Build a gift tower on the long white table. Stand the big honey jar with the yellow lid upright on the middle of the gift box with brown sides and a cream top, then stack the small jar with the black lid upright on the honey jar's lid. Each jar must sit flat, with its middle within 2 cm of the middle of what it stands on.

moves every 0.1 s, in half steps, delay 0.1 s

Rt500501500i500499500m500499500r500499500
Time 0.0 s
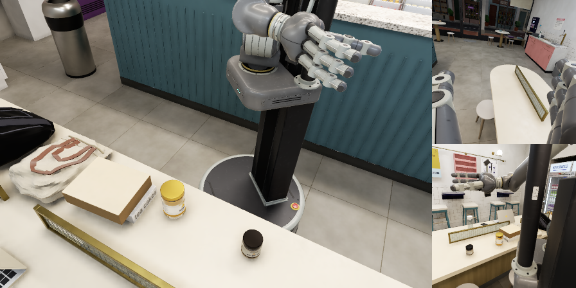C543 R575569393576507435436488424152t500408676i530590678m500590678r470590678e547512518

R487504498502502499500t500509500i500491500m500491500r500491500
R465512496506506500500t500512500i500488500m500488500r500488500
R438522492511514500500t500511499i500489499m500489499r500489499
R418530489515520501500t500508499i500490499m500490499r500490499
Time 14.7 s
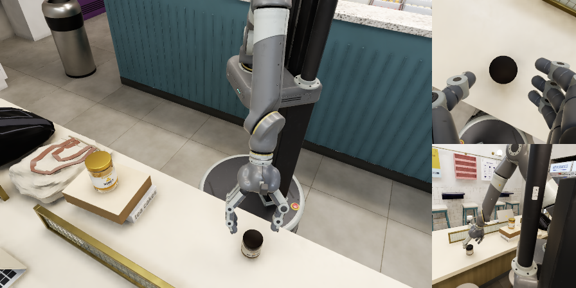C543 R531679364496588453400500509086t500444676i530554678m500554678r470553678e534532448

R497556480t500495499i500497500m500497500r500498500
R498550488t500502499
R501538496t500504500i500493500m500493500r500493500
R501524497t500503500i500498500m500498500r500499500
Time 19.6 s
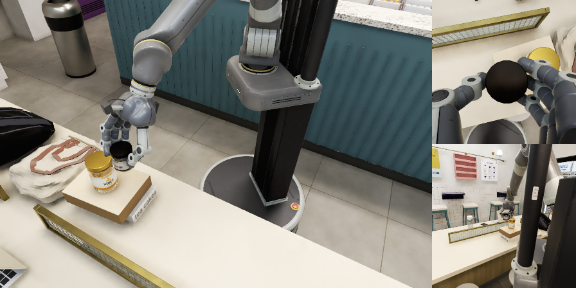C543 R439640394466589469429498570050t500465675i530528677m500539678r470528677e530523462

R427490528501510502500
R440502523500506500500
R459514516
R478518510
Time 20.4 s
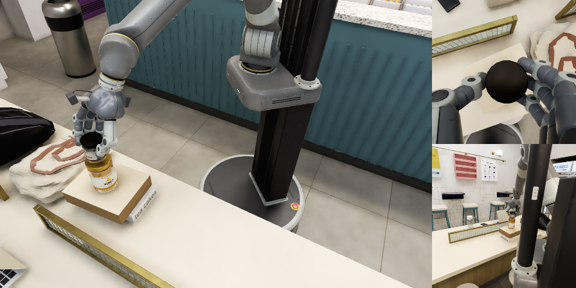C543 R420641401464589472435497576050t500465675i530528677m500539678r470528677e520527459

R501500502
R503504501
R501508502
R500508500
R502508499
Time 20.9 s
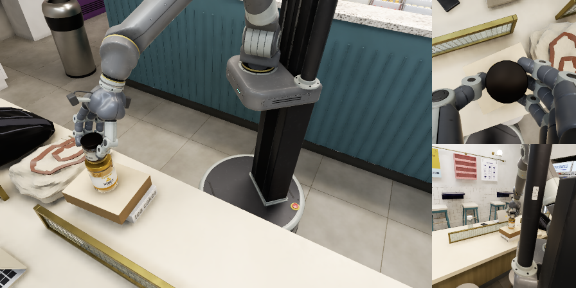C543 R420642401463589472435497576050t500465675i530528677m500539678r470528677e520528459

R502510499
R500510500
R501510502
R501514502
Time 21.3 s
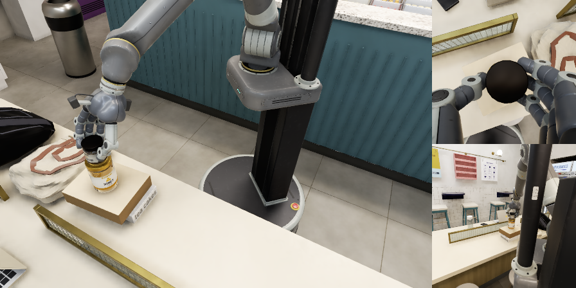C543 R420643401463589472435497576050t500465675i530528677m500539678r470528677e519528458

R500498500
hold
hold
hold
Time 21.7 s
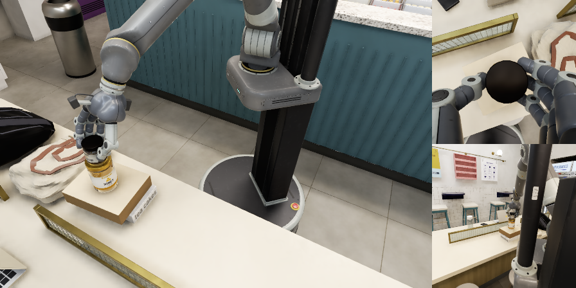C543 R420643401464589472435497576050t500465675i530528677m500539678r470528677e519528458

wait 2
Rt500510498i500497499m500489498r500498500
Rt500499500i500499500m500499500r500499500
Rt500498500i500502500m500501500r500502500
Rt500497500i500503500m500503500r500503500
R500502500t500497500i500504500m500504500r500505500
Rt500492500i500512500m500508499r500512500
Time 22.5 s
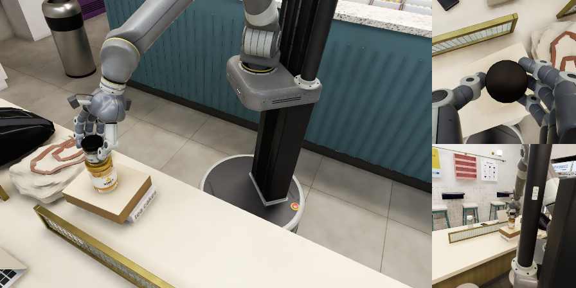C543 R420643401464589472435497576055t500462675i530530677m500541679r470529677e519528458

Rt500484501i500519501m500514500r500520501
Rt500477501i500525501m500520500r500526501
Rt500476500i500525501m500521500r500526501
Ri500517500m500512499
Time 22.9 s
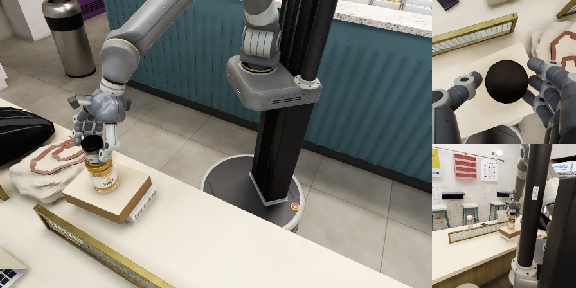C543 R420644401463589472435497576075t500453676i530544678m500551678r470544678e519528458

hold
hold
hold
Ri500501500
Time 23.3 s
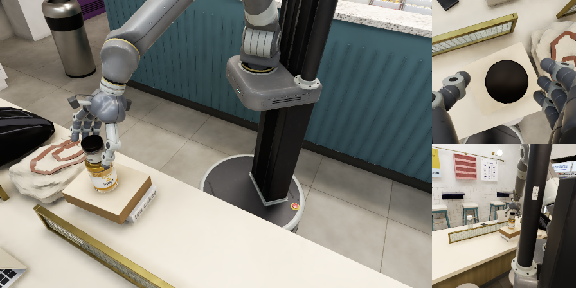C543 R420644401463589472435497576110t500433676i530565678m500566678r470565678e519528458

hold
hold
R504490505
R510472509
R521448518
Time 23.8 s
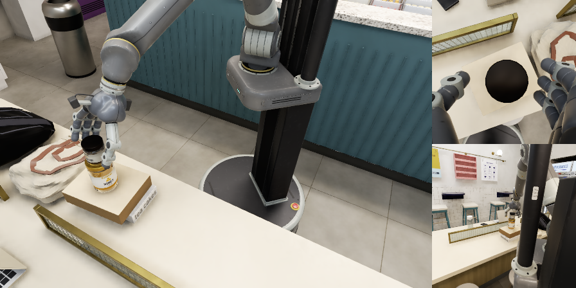C543 R420643401463589472435497576110t500432676i530565678m500566678r470565678e519528459

R535428528
R542422536
R544428540
R540442535
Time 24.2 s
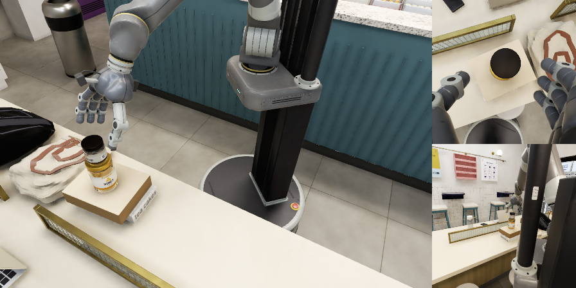C543 R427629407463588471435497576110t500432676i530565678m500566678r470565678e528520469

R533458527
R521474516
R509490507
hold
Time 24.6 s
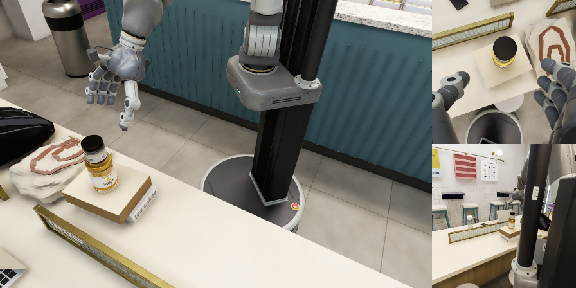C543 R434619413463588471435497576110t500432676i530565678m500566678r470565678e534515481

hold
hold
hold
hold
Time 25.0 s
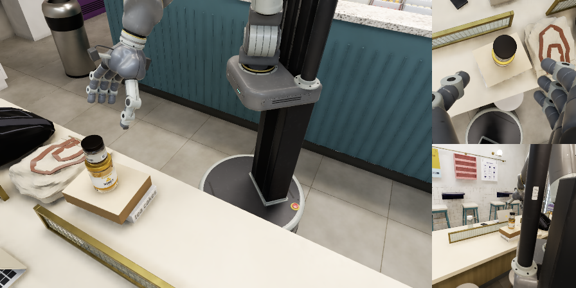C543 R434619413463589472435497576110t500432676i530565678m500566678r470565678e534515481

hold
hold
hold
hold
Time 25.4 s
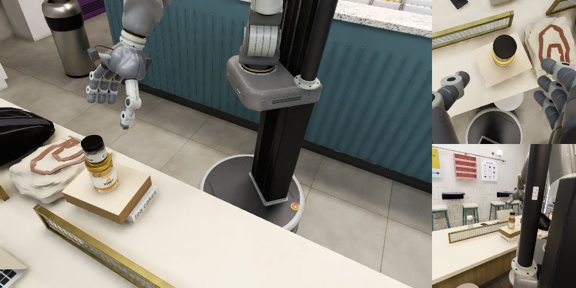C543 R434619413463589472435497576110t500432676i530565678m500566678r470565678e534515481

hold
hold
hold
hold
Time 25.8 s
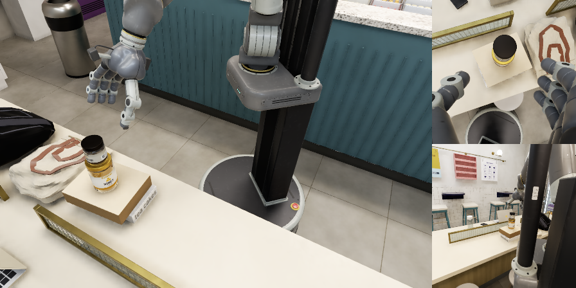C543 R434619413463589472435497576110t500432676i530565678m500566678r470565678e534515481

done
